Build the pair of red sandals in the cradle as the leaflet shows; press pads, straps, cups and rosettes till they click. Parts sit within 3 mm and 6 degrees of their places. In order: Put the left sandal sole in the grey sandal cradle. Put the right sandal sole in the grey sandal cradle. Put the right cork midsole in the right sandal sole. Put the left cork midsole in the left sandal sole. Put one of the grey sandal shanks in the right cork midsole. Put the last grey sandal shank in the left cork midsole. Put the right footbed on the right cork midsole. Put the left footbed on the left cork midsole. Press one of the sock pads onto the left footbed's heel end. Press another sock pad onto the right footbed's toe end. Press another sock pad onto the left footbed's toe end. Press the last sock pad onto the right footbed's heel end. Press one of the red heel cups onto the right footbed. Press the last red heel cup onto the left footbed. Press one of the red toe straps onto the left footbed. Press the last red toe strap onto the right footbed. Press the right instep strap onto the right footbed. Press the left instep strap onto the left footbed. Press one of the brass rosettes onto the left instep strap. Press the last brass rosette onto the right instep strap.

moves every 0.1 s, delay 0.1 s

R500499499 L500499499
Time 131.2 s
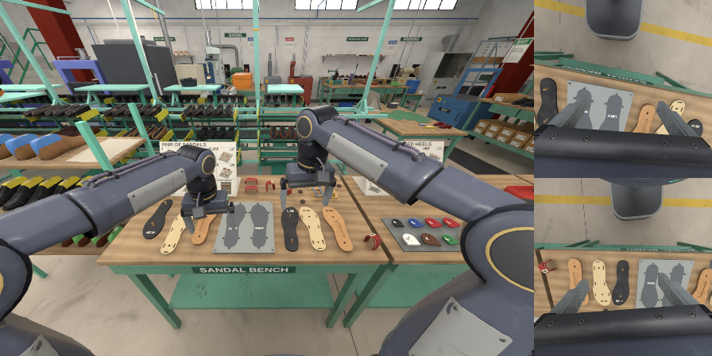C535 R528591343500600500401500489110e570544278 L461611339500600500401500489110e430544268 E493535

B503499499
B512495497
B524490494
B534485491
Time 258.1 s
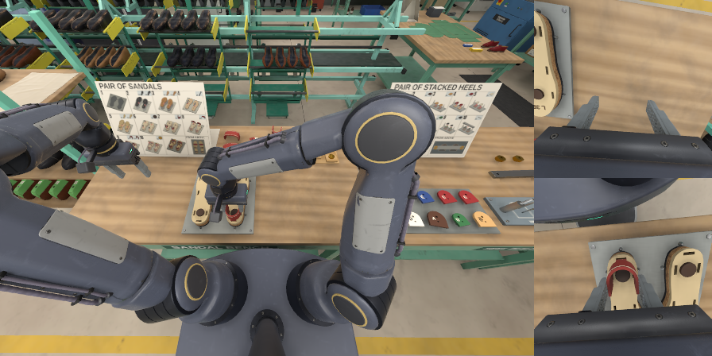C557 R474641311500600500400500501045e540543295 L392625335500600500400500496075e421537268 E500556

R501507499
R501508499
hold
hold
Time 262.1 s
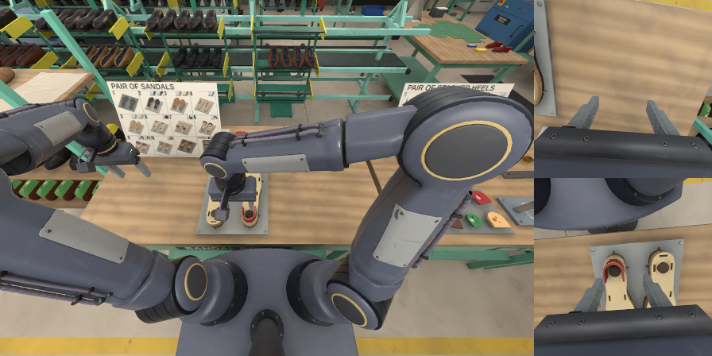C557 R482625306500600500400500501062e553537286 L393626335501600500400501496075e422537268 E500556

R506499499
hold
hold
hold
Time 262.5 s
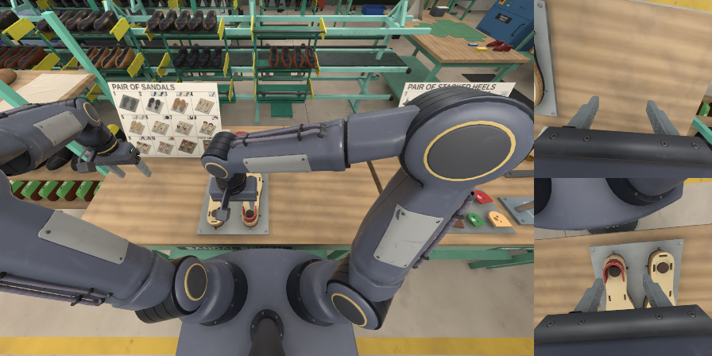C557 R481625306500600500400500501062e551537286 L392625335500600500400500496075e420537268 E500556

hold
hold
L501499499 B500504500
B500516500
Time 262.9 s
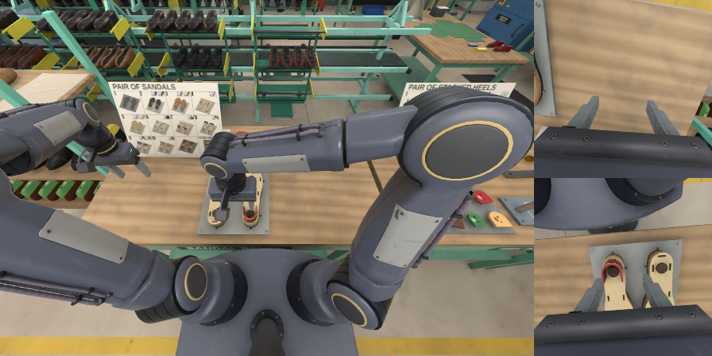C557 R481625306500600500400500501062e551537286 L392625335500600500400500496075e421537268 E500556

B500529500
B500535500
B500529500
B500515500
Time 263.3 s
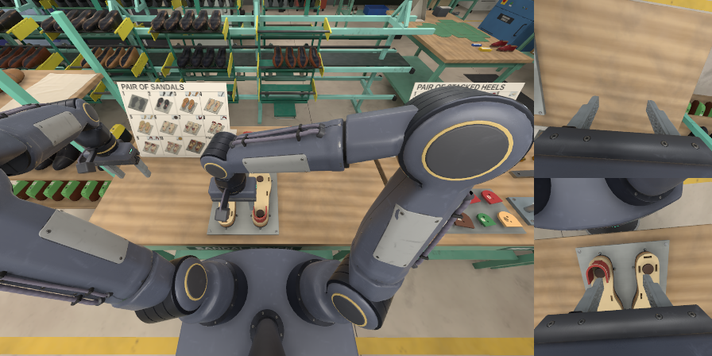C557 R481625306500600500400500501062e552537286 L392625335500600500400500496075e421537268 E500556

hold
hold
hold
hold
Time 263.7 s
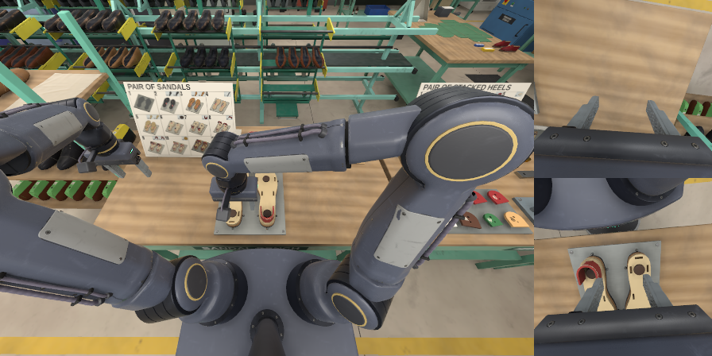C557 R482625306500600500400500501062e551537286 L393625335500600500400500496075e420537268 E500556

hold
hold
hold
R504498504
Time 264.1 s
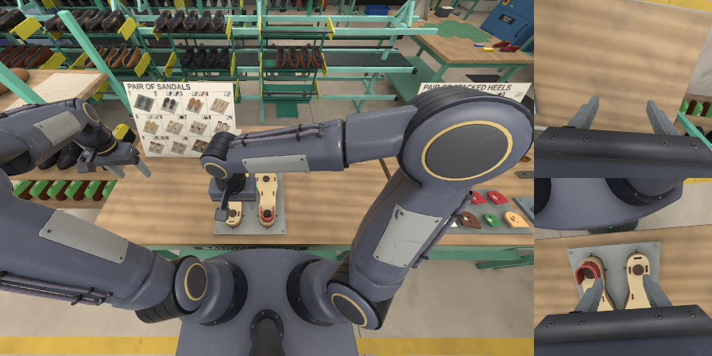C557 R481625306500600500400500501062e551537286 L392625335500600500400500496075e421537268 E500556

R507497511
R513496523501500500500
R519495533
R523497541502501500500
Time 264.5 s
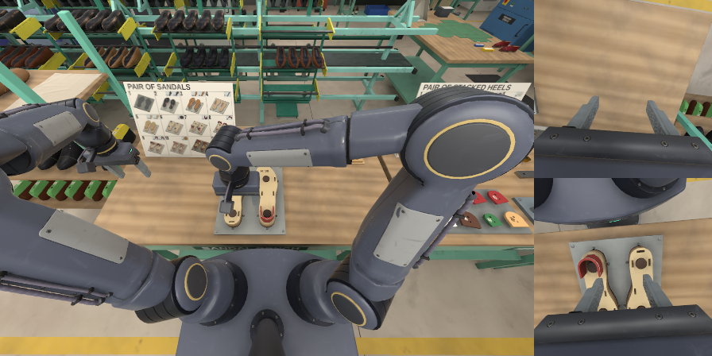C557 R484624311500600501400500500062e553537287 L392625335500600500400500496075e421537268 E500556

R525500545504501500500
R526503546505501500500
R526505547505501500500
R526506546505501500500
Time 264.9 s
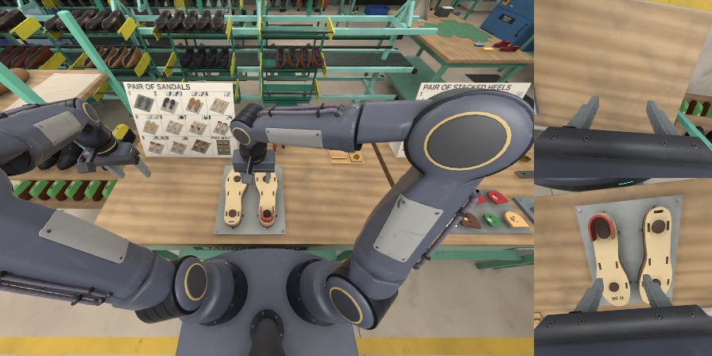C557 R495624331500600505400500502062e558539290 L392625335500600500400500496075e421537268 E500556

R526506547505501500500
R525506546505501500500
R525507546505501500500
R525508547505501500500
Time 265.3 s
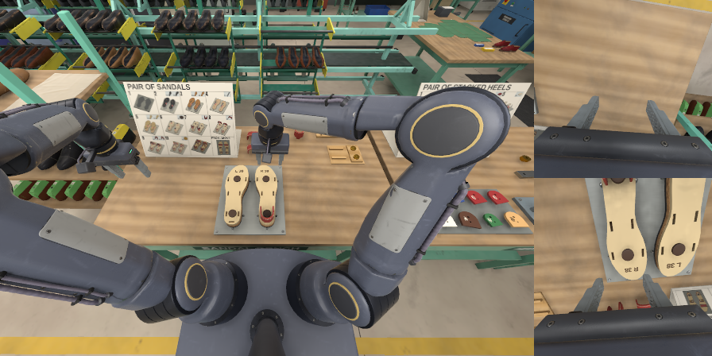C557 R506627352500599512400500503062e560542295 L392625335500600500400500496075e421537268 E500556

R526508546505501500500
R526508546505501500500e505515520
R526508547505501500500e505517522
R525508546505501500500
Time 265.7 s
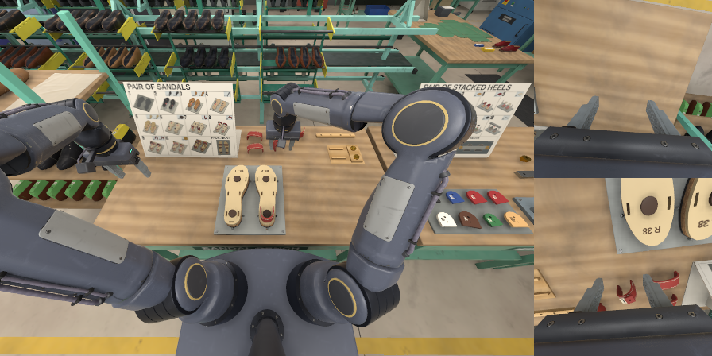C557 R517631373501598518400500505062e562547303 L392625335500600500400500496075e421537268 E500556

R526508547505501499500
R525508546505501500500
R525509547505501500500
R525509546505501500500
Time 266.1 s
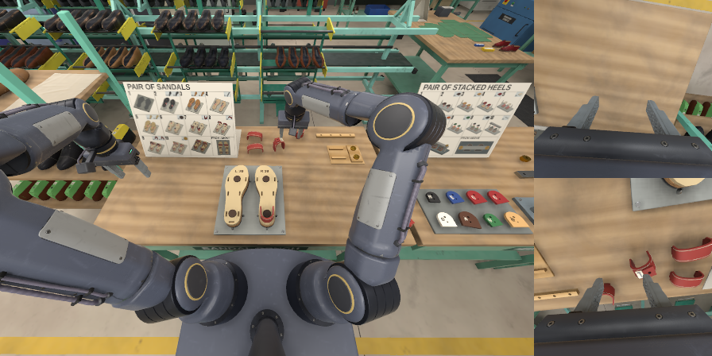C557 R528635394501597524400500506062e563556313 L392625335500600500400500496075e421537267 E500556

R524508544505501500500
R521507538
R516506530502501500500
R511505521
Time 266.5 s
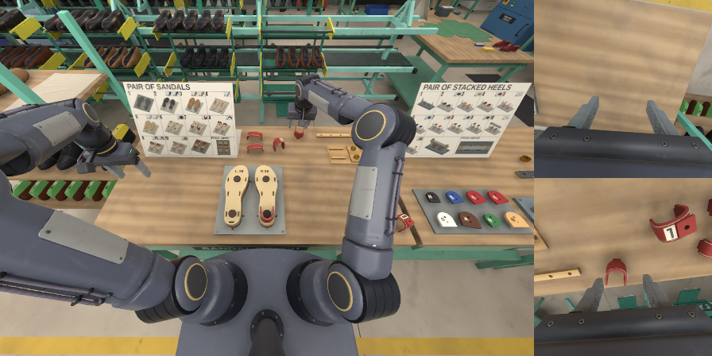C557 R539639413502595530400500507062e562567322 L392625335500600500400500496075e420537267 E500556

R506502512
R504501506
R502500502
R501500501
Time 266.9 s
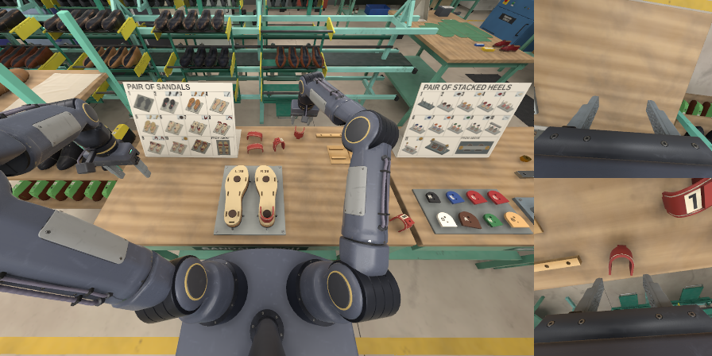C557 R542641420502595530400500508062e561574326 L392625335500600500400500496075e421537267 E500556

hold
hold
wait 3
R500499498
hold
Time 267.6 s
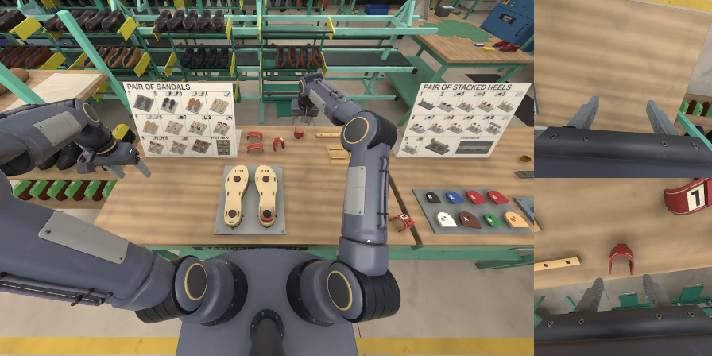C557 R542641420502595531400500508062e561574327 L392625335500600500400500496075e421537267 E500556

hold
hold
R501502498500503500500
R502506497500506500500
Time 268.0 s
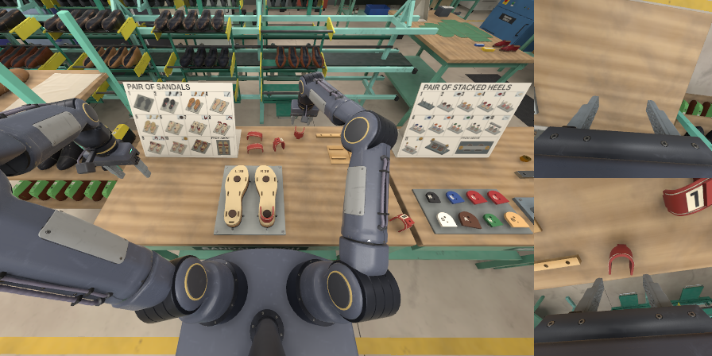C557 R542641420502595531400500509062e561574327 L392625335500600500400500496075e421537267 E500556

R502511497501509500500
R501514498501511500500
R501516498500507500500
R501516498
